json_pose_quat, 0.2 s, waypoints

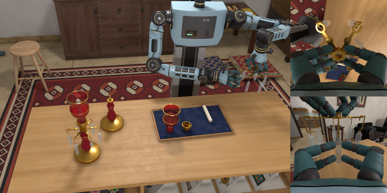R 352 248 172, 25 97 2, 97 -25 -1, 10, tips 19 -13 109, 19 13 109, -19 13 109, -19 -13 109. L 356 301 231, -1 0 -100, 91 41 -1, 22, tips 19 19 109, 19 -19 109, -19 -19 109, -19 19 109. Base. Camera 1699 -316 1118, -78 0 -62, 0 100 1
{"right": {"position": [0.352, 0.248, 0.172], "rotation": [0.438, -0.556, -0.426, -0.564], "gripper": 0.010, "thumb": [0.019, -0.013, 0.109], "index": [0.019, 0.013, 0.109], "middle": [-0.019, 0.013, 0.109], "ring": [-0.019, -0.013, 0.109]}, "left": {"position": [0.356, 0.301, 0.231], "rotation": [0.005, -0.542, -0.840, 0.001], "gripper": 0.022, "thumb": [0.019, 0.019, 0.109], "index": [0.019, -0.019, 0.109], "middle": [-0.019, -0.019, 0.109], "ring": [-0.019, 0.019, 0.109]}, "base": [0.000, 0.000, 0.000]}

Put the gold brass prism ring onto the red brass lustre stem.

{"right": {"position": [0.352, 0.247, 0.172], "gripper": 0.000, "thumb": [0.019, -0.010, 0.107], "index": [0.019, 0.009, 0.106], "middle": [-0.019, 0.010, 0.106], "ring": [-0.019, -0.009, 0.106]}, "left": {"position": [0.363, 0.300, 0.232], "rotation": [0.006, -0.585, -0.811, -0.004], "gripper": 0.007, "thumb": [0.019, 0.016, 0.107], "index": [0.020, -0.014, 0.106], "middle": [-0.017, -0.015, 0.107], "ring": [-0.018, 0.015, 0.106]}}
